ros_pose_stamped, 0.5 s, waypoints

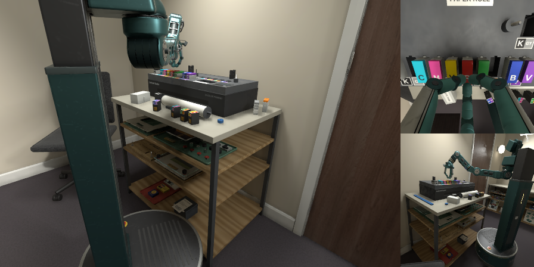R 327 586 996, 0 0 -100, -11 -99 0, 6, tips 0 -12 151, 10 6 151, -9 5 151. Base. Camera -34 -715 1107, 35 85 -38, 93 -38 2
pose: {position: {x: 0.3275, y: 0.5855, z: 0.9961}, orientation: {x: -0.998, y: 0.057, z: -0.002, w: 0.001}}
gripper: {position: 0.0056}
thumb: {thumb_x: 0.0000, thumb_y: -0.0115, thumb_z: 0.1515}
index: {index_x: 0.0099, index_y: 0.0057, index_z: 0.1510}
middle: {middle_x: -0.0090, middle_y: 0.0052, middle_z: 0.1511}
base: {forward: 0.0000, left: 0.0000, turn_left: 0.000}

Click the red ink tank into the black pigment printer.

pose: {position: {x: 0.3317, y: 0.5864, z: 0.9812}, orientation: {x: -0.998, y: 0.057, z: 0.000, w: -0.003}}
gripper: {position: 0.0031}
thumb: {thumb_x: 0.0000, thumb_y: -0.0091, thumb_z: 0.1513}
index: {index_x: 0.0071, index_y: 0.0047, index_z: 0.1507}
middle: {middle_x: -0.0068, middle_y: 0.0045, middle_z: 0.1507}
base: {forward: -0.0001, left: 0.0000, turn_left: 0.000}
